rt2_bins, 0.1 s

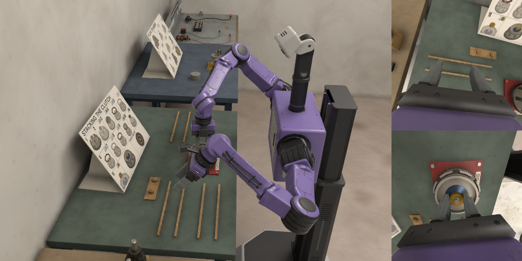R 419 10 89, 0 0 -100, -99 -14 0, 32. L 481 337 156, 64 -1 -77, 0 -100 1, 64. Base. Camera 332 1481 1065, 7 -85 -52, -100 -8 1

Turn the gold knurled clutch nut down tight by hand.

0 128 128 128 128 128 117 254 128 128 128 128 128 128 80 128 128 128
